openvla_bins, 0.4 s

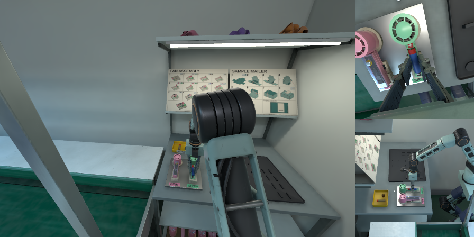R 89 289 685, 0 91 42, 99 5 -10, 22. Camera 604, 0 -91 -42

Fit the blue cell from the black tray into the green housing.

128 119 124 128 128 128 41
